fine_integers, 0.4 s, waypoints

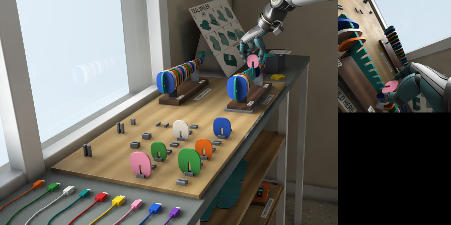R 536 -343 135, -2 -26 -97, 100 6 -3, 19, tips 12 18 104, 12 61 105, 5 37 53. Base. Camera 167 987 457, 43 -84 -34, -90 -43 -6
53615,-34256,13506,20265,21573,-3033,1866,1194,1775,10395,1200,6055,10510,505,3746,5323,0,0,0

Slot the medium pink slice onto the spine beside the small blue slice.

53600,-34263,13500,20280,21594,-3035,2107,1204,1567,10394,1210,6287,10515,505,3748,5313,-8,-10,0
